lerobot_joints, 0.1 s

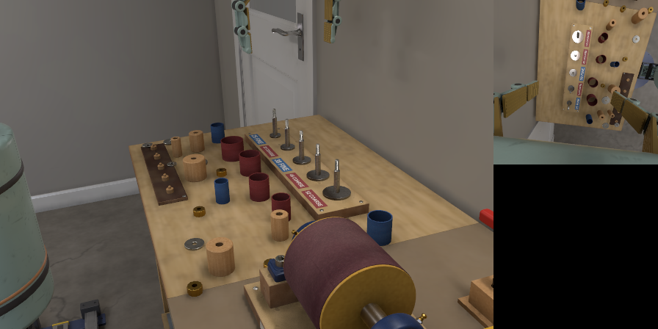R joints 85 29 108 0 43 -84, 94 -708 1085, 0 0 -100, 0 100 0, 176. Torso joints 165. Base. Camera -919 -314 1300, 88 -24 -41, -29 -95 -6
{"j1.pos": 84.8, "j2.pos": 29.4, "j3.pos": 107.7, "j4.pos": -0.4, "j5.pos": 43.0, "j6.pos": -84.5, "grip.pos": 100, "t1.pos": 165.0, "forward.pos": 0.0, "left.pos": 0.0, "turn_left.pos": 0.0}

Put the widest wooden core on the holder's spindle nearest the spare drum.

{"j1.pos": 85.0, "j2.pos": 29.4, "j3.pos": 107.7, "j4.pos": 0.0, "j5.pos": 42.9, "j6.pos": -85.0, "grip.pos": 100, "t1.pos": 165.0, "forward.pos": 11.6, "left.pos": 0.0, "turn_left.pos": 0.0}
